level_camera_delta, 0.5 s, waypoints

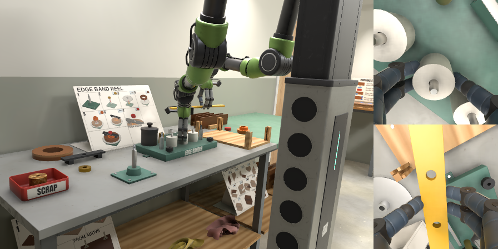R 100 199 1516, 0 100 0, 45 0 -89, 23, tips 0 -22 145, 12 19 145, -12 18 145. L -2 315 1315, 0 100 0, 2 0 100, 36, tips 0 26 144, 12 -27 146, -12 -27 146. Base. Camera 380, 1 19 98, 100 -5 0

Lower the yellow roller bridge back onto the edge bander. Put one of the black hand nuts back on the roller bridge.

R500499500500500500485t500529487i500476490m500473487 L500496499500500500511t500507500i500494500m500494500 B500500500
